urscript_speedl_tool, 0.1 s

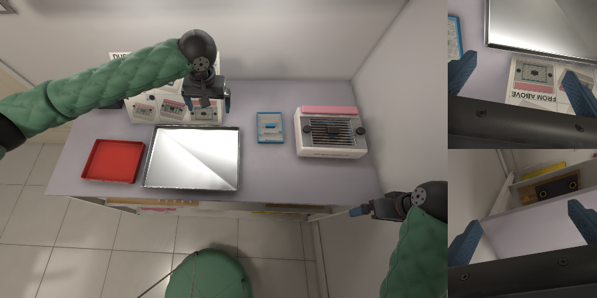R 404 633 67, 0 100 0, -99 0 12, 110. L -78 524 388, 0 100 0, -99 0 12, 110. Base. Camera 775, -5 91 42, 100 6 0

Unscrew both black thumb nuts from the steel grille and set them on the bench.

speedl(in_tool([0.001, -0.007, 0.004, 0.00, 0.00, 0.00]), a=5) # right
rq_move(0) # right
speedl(in_tool([0.001, -0.008, 0.000, 0.00, 0.00, 0.00]), a=5) # left
rq_move(0) # left
set_base([-0.011, 0.121, -0.53])
